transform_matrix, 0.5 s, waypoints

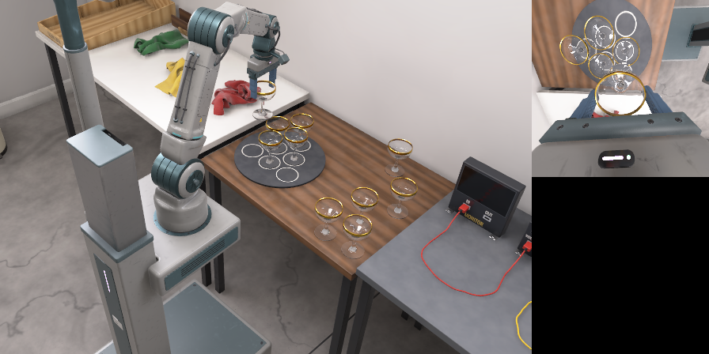R 534 138 277, 0 0 -100, -100 -6 0, 83. Base. Camera -602 -916 1220, 56 51 -65, 69 -73 3
matrix: 0.061 -0.998 0.001 0.534 -0.998 -0.061 0.003 0.138 -0.003 -0.001 -1.000 0.277; gripper: 0.083
base: 0.000 0.000 0.000

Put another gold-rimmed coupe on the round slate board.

matrix: 0.274 -0.962 -0.001 0.513 -0.962 -0.274 0.002 0.184 -0.002 0.000 -1.000 0.187; gripper: 0.073
